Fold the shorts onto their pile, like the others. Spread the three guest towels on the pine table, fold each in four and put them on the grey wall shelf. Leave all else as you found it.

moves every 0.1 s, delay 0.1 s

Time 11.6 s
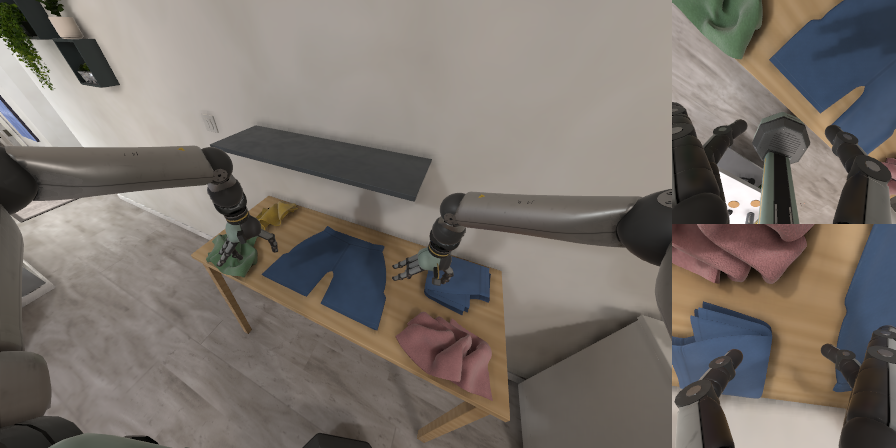C541 R574655359503600509401501517087t500443645i523598633m500548646r477598633e607545297 L440632365507600507596491528087t500556645i523398630m500452647r477398630e394534304 E508541

R493502497504502499500t500509500m500488500 L507507495502483497500t500492500m500512500
R492502497504503499500t500509500m500488500 L507506495502483496500t500491500m500512500
R492502497504503499500t500509500m500489500 L507507495502483496500t500491500m500511500
R492502497504502499500t500509500m500495500 L507507495502483497500t500491500m500505500
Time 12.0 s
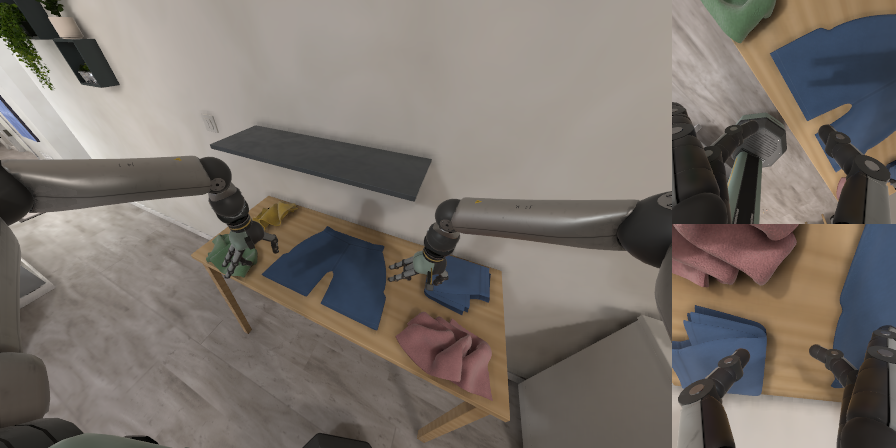C541 R571657358505599515402502521065t500452645i523598633m500535647r477598633e607546297 L443636364510599512584486552065t500548645i523398630m500465647r477398630e391538302 E508541

R493502498504502498500t500509500m500496500 L507507496502483497500t500491500m500504500
R494503498504502498500t500509500 L507507496502483497500t500491500
R493502499504502499500t500510500 L507507496503483497500t500490500
R493502499504502499500t500502499m500496499 L507507495503483496500t500498500m500505499
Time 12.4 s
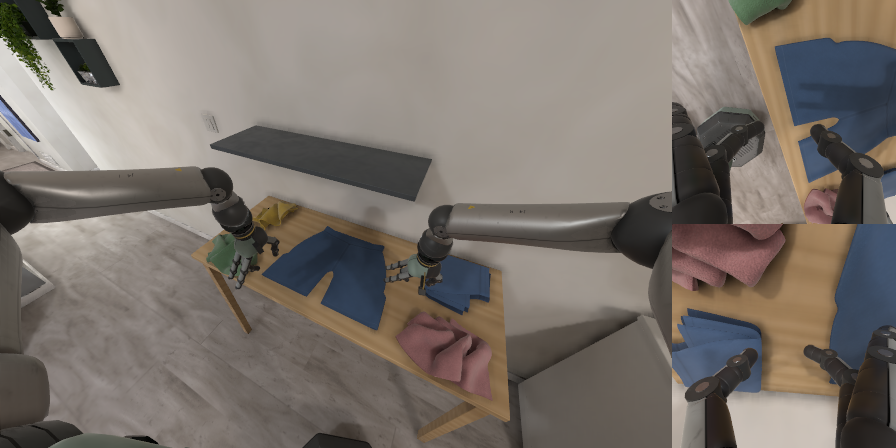C541 R568658358508598520403503524052t500461645i523598633m500530647r477598633e607547298 L446639363511598516570481569052t500540645i523398630m500470647r477398630e389541302 E508541

R493502499505502499500t500509498i500503498m500484496r500503498 L507506495502483496500t500491498i500502501m500516495r500502501
R493501500505502499500t500502500i500505496m500500501r500505496 L506507495502483497500t500498500i500499499m500500499r500499499e503503503
R493501501504502499500t500503500m500500501 L506507496502483497500t500498500m500497501
R494501502504502499500t500502501m500508502 L507507497502483496500t500498500i500497498m500492502r500497498
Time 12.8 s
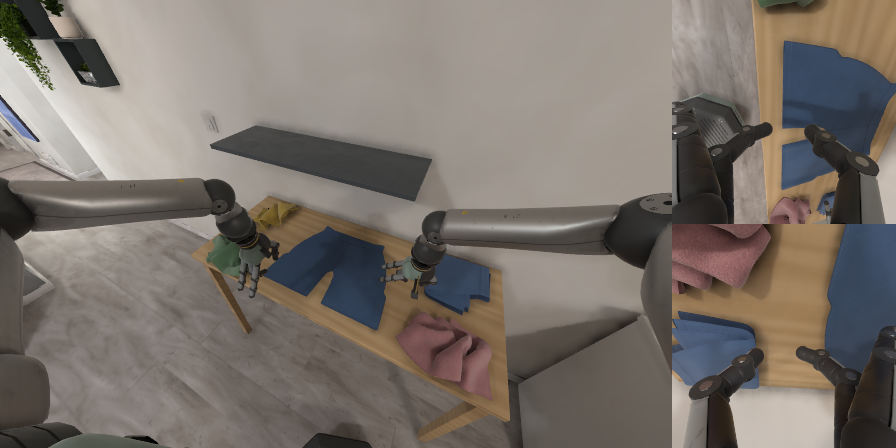C541 R565659359510596526404503527035t500468644i523600632m500521645r477600632e606548299 L449643361510597523548475584035t500533644i523401632m500479644r477401632e388544301 E508541

R494501502503503499500 L507507496501483494500t500498500i500497497m500496501r500497497
R493501502503503499500t500501500 L507507496500484493500
R493501502503503500500 L506507496499484492500
R493501502503503500500 L506507496499484492500
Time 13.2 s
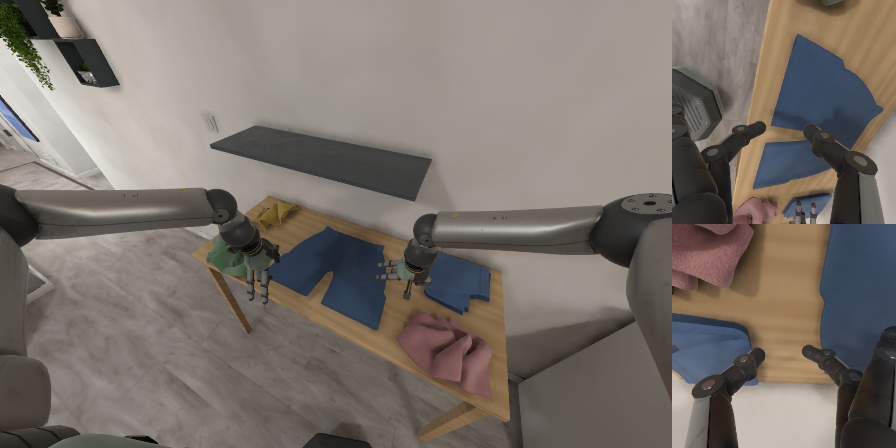C541 R562660360512594530405503531041t500469645i523601630m500528647r477601630e602550300 L451646361512596527522471593042t500531645i523398630m500472646r477398630e387547301 E508541

R493501503503503500500 L506506496500485492500
R493501503503503500500 L506507496500485492500
R492501503503504499500e487503506 L506507496499484492500
R492501503503504499500e486501506 L506507497499484492500
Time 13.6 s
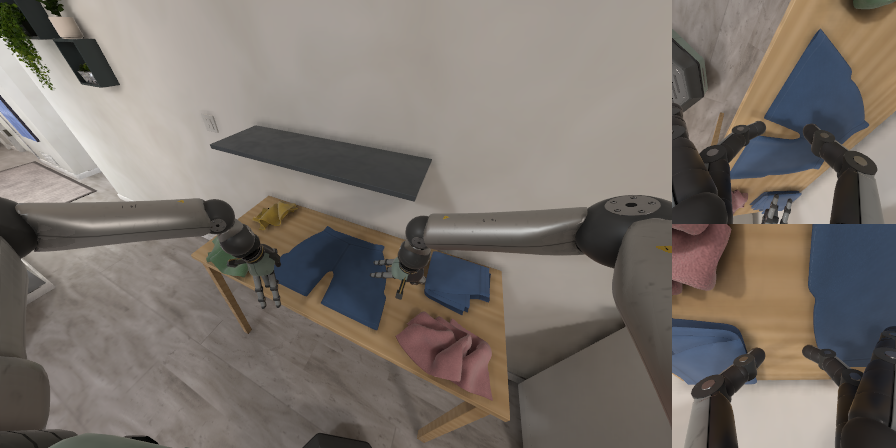C541 R559660362514593534407501535042t500469645i523601630m500529647r477601630e600551302 L454649359517594529496471596042t500531645i523397629m500472646r477397629e385551299 E508541

R492501503503503500500 L506507497500485492500
R492501503503503500500 L506507496500485492500
R492501504503503500500 L507507495499484492500
R492501504503503500500 L507507496500484492500
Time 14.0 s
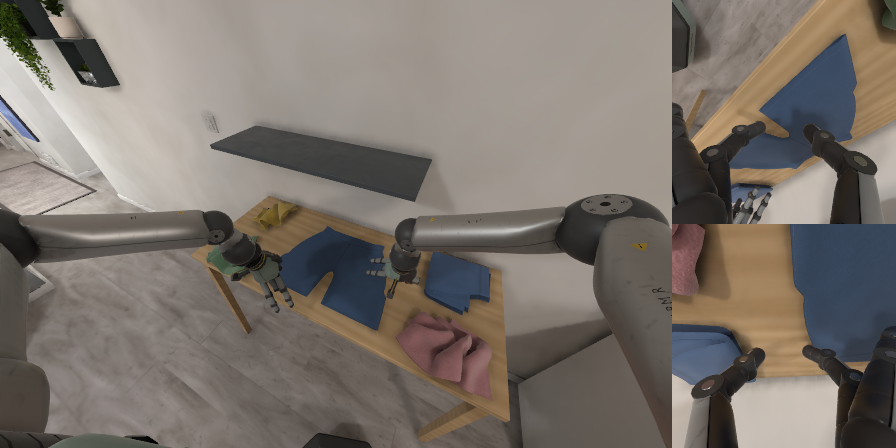C541 R554661364517591537409500541042t500469645i523601630m500529647r477602630e595552304 L457654358522592534466475591042t500531645i523397629m500472646r477397629e383555298 E508541

R492501504502503500500 L506507497500485492500
R492500504503503499500 L506507497499485493500
R491500504503503499500 L506507497499484493500e501506502
R491501505503504500500 L507507497500484492500e501506501
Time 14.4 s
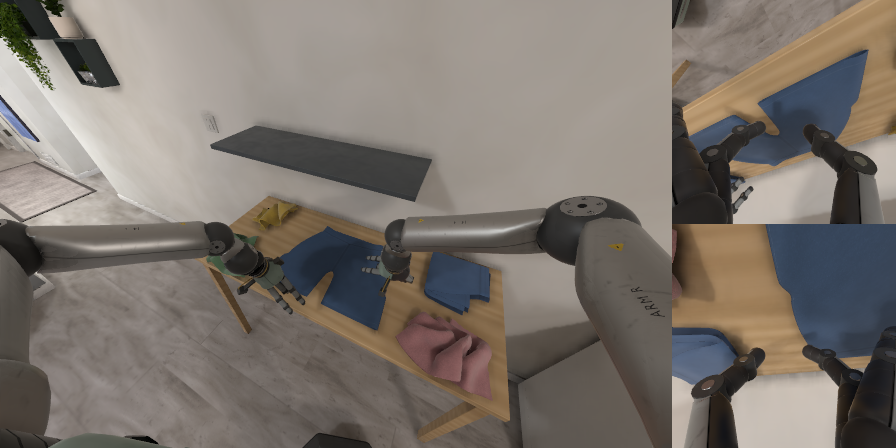C541 R551662366519590540411499545042t500469645i523601630m500529647r477602630e590554306 L459657358523590537445480581042t500531645i523397629m500472646r477397629e383559297 E508541

R492500506503504500500 L507507496500485492500
R492500505503503500500 L506507496500485492500
R492500505503502500500 L505506497500485493500
R493500504502503500500 L505505498500487494500
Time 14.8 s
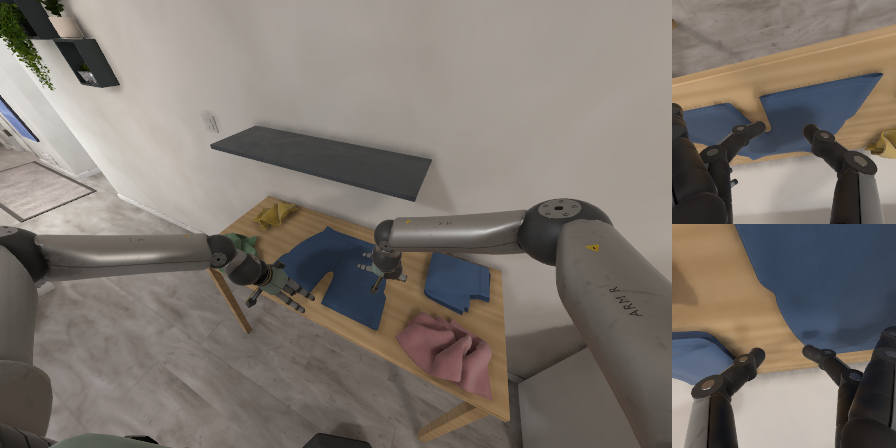C541 R546663369521588543413497550042t500469645i523601630m500529647r477602630e585556307 L462661357524587544423490563042t500531645i523397629m500472646r477397629e382563297 E508541

R495500503502502500500 L505503498500491495500
R497500502501501500500 L503502498500494496500
R499499501 L502501498500496498500
hold
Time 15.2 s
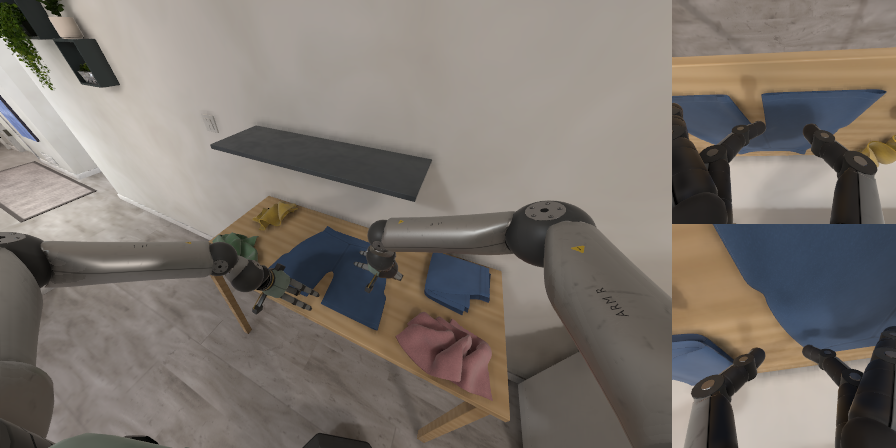C541 R544663371523587544415496552042t500469645i523602630m500529647r477602630e581558308 L463663356524585547415495553042t500531645i523397629m500472646r477397629e383565296 E508541

R501499498501500500500
hold
R501499499
hold
hold
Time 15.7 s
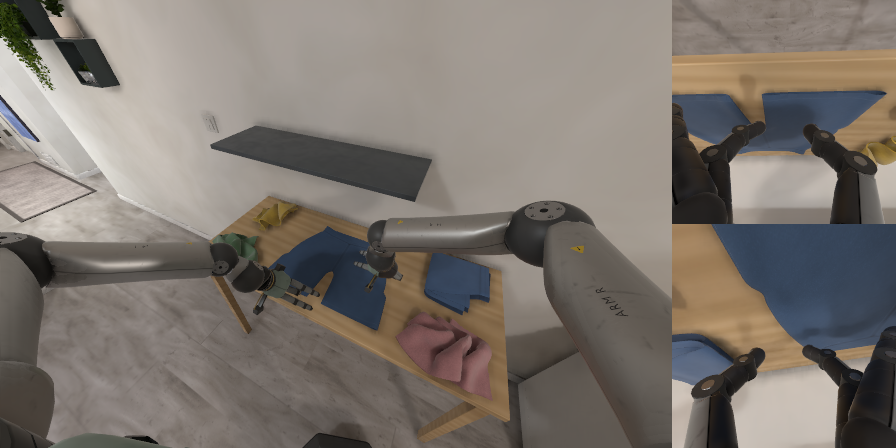C541 R544663371523587544415496552042t500469645i523602630m500529647r477602630e581558308 L463663356524585547415496552042t500531645i523397629m500472646r477397629e383566296 E508541

hold
R501498498 L501498498
hold
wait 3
Re508518497
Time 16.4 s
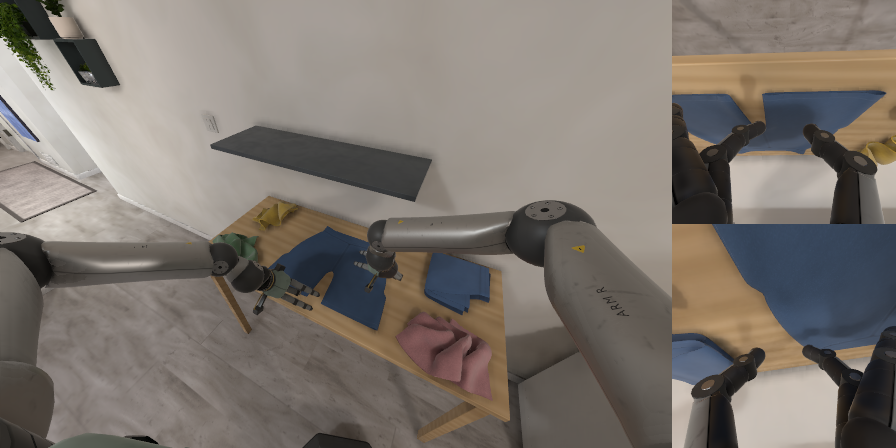C541 R544663371523587544415496552042t500469645i523602630m500529647r477602630e581558308 L464663356524585547415496552042t500531645i523397629m500472646r477397629e383566296 E508541

Re514532494
Re512533493
Re509533492
Re507534491
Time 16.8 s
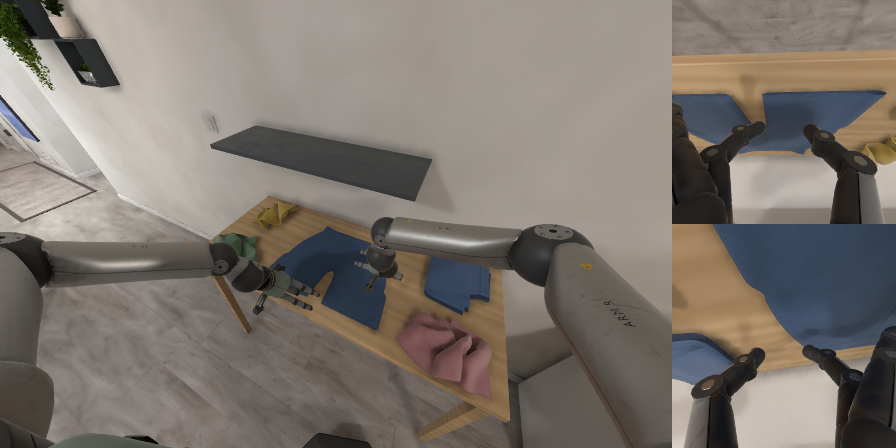C541 R544662371523587544415496552042t500469645i523602630m500529647r477602630e586568306 L464662356524585547415496552042t500531645i523397629m500472646r477397629e382566296 E508541

Re505534490 L500499499
Re502534489
Re499534488
Re497532488
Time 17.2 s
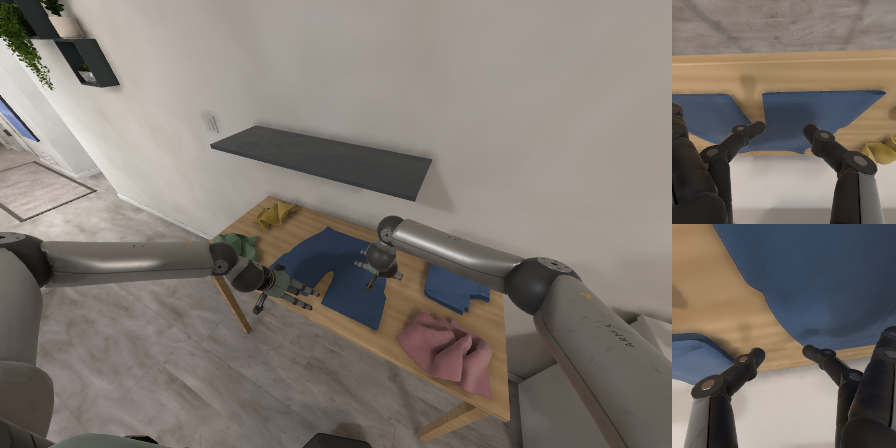C541 R544662371523587544415496552042t500469645i523602630m500529647r477602630e590582301 L463662356524585547415496552042t500531645i523397629m500472646r477397629e383565296 E508541

Re495530488
Re492530487
R501499498500500499500e490531486
Re489529486
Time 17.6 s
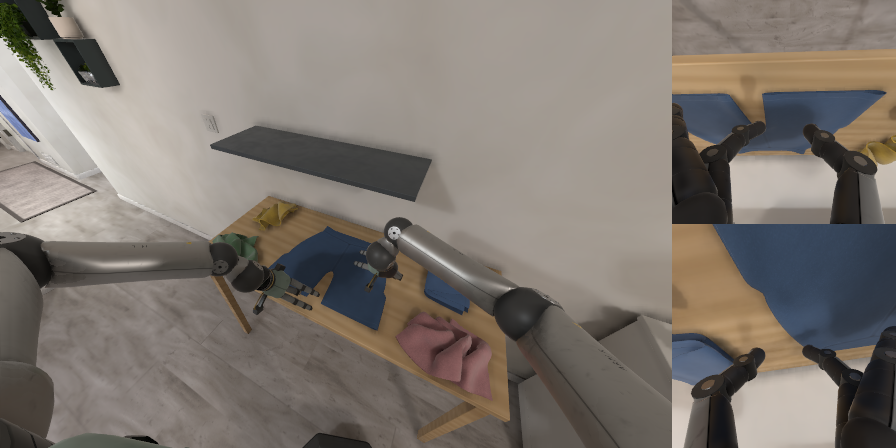C541 R544663371522587544415496552042t500469645i523602630m500529647r477602630e588596296 L463662356524585547415496552042t500531645i523397629m500472646r477397629e383566296 E508541

Re488527486
Re488526485
Re488524485
R501499499e489522484
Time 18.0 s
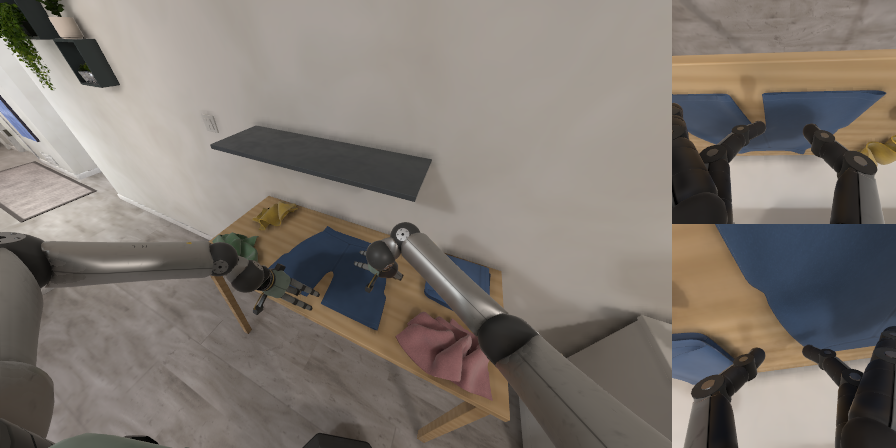C541 R544663371523587544415496552042t500469645i523602630m500529647r477602630e583609289 L463662356524585547415496552042t500531645i523397629m500472646r477397629e383566296 E508541

Re491521483
Re494518484
Re497514486
R500499498e500511487
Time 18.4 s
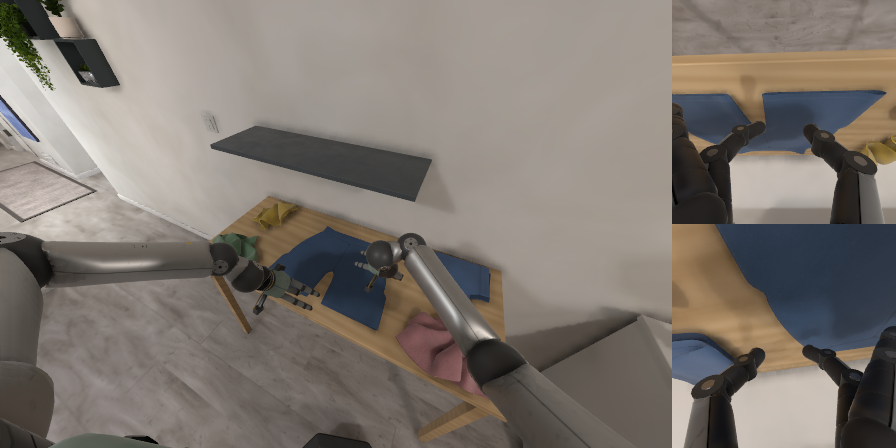C541 R544663371523587543415496552042t500469645i523602630m500529647r477602630e578618282 L463662356524585547415496552042t500531645i523397629m500472646r477397629e383566296 E508541

R500499498e502510488
Re503508490
Re503505493
hold
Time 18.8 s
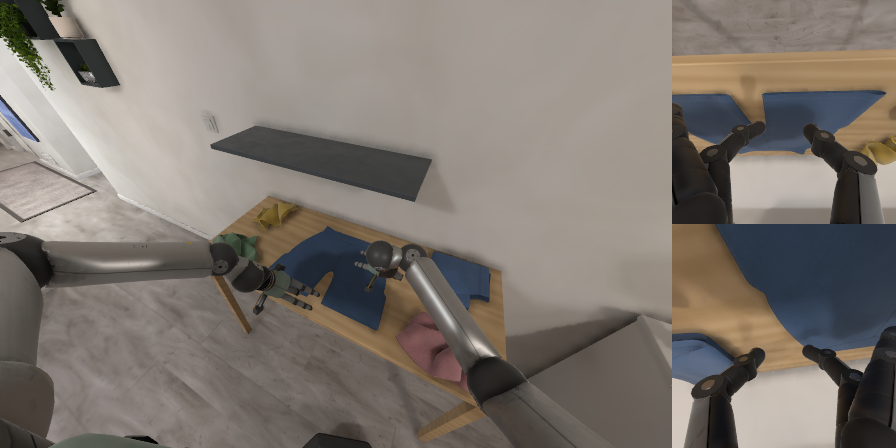C541 R544663371523587544415496552042t500469645i523602630m500529647r477602630e577624276 L464662356524585547415496552042t500531645i523397629m500472646r477397629e383566296 E508541

hold
hold
L501499499e500503500
Le498513495
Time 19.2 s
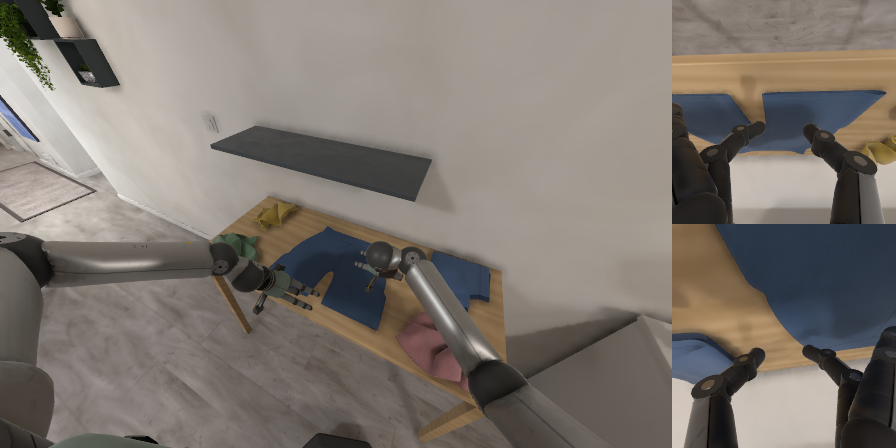C541 R544663371523587544415496552042t500469645i523602630m500529647r477602630e578624275 L464662356524585547415496552042t500531645i523397629m500472646r477397629e383566296 E508541

Le495520491
Le497521491
Le498521491
Le499521491
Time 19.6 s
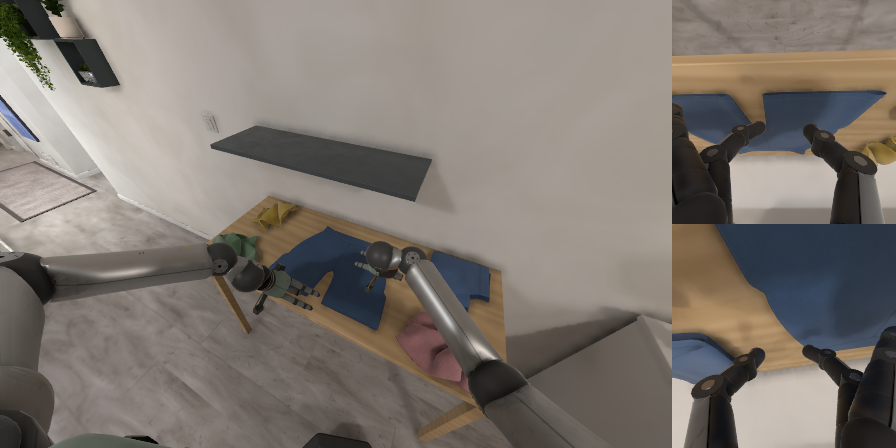C541 R544663371523587544415496552042t500469645i523602630m500529647r477602630e578624275 L464662356524585547415496552042t500531645i523397629m500472646r477397629e381572293 E508541

L501499499e500522491
Le501522491
Le502521491
L501499500e502521491
